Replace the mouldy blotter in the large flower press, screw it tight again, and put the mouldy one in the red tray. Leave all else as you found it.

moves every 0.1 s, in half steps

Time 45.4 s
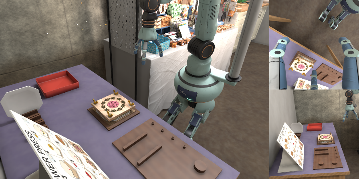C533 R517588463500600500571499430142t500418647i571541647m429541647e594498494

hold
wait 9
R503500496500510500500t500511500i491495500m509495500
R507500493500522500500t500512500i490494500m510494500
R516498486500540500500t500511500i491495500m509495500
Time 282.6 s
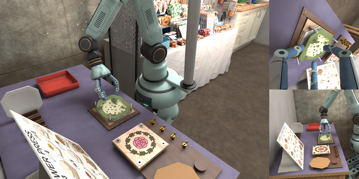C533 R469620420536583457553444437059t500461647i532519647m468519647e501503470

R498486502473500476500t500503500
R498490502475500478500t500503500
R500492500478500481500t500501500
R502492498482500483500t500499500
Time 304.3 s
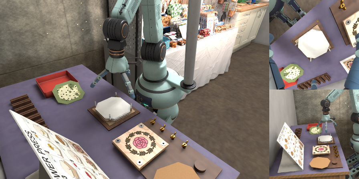C533 R483604411500600500459500409142t500392629i595555629m405555629e516498479

hold
R502500498500502500500t500505504i493496505m507496505
R508502489500504500500t500508506m508496505
R517504476500506500500t500506505i492495507m508496507
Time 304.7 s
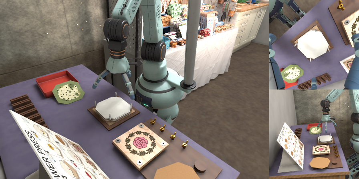C533 R484604409500600500457500410142t500397632i589551633m411551634e516498479

R532508456500510500500t500505504i496497503m503499501
R545510435500516500500t500503503i497498502m503498501
R560512415498522500500t500504503m501499499
R570516402498524500500t500501500i496498502m501500500
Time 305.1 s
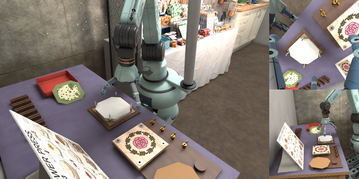C533 R495607394500600500446500416142t500401635i585549636m414549635e513500470

R577518395498526500500t500511505i483490509m514492508
R579518392498528498500t500499500i498499501m502499501
R577516395498528498500t500507504i490494505m511494506
R577516393498528498500t500495498i509505495m494503497
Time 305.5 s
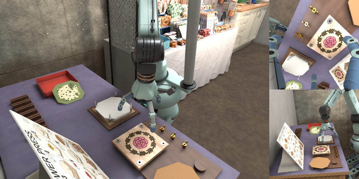C533 R512611371500600501430501429142t500406638i576544641m422545640e513506451

R575516393498526500500
R575516395498526500500
R577518393496528499500
R575518393496528499500i501501499
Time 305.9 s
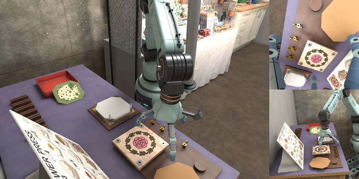C533 R527614351500600501418500442142t500402636i584548637m416548637e519517431

R575516393498526498500
R574516397498526498500
R564514412498522500500
R550512428498518500500
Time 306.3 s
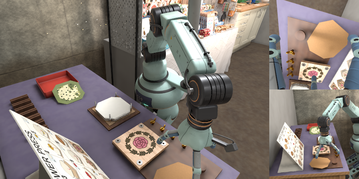C533 R544617328500600501408500460142t500402636i585549636m415548637e528534414

R533508448498512500500
R520504470498508500500
R510502489
R503500496
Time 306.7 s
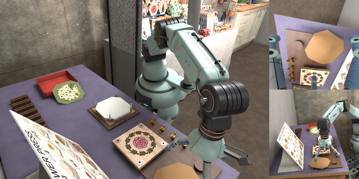C533 R547618323500600500406500465142t500402636i585549636m415548637e533543408

hold
R498500500
hold
hold
R500502500
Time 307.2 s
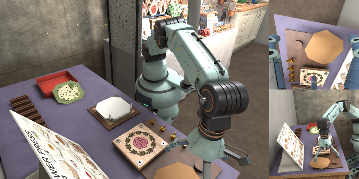C533 R547618323500600500406500465142t500402636i585549636m415548637e533543408

R500508500
R500520500
R498538500
R498554500
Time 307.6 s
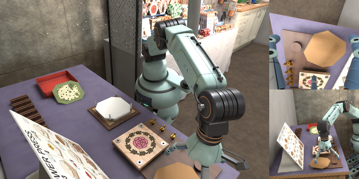C533 R547624323500600500406500465142t500402636i585549636m415548637e532544407

R498558500
R500550498
R500538500
R500524500t500506504i495497504m505497504
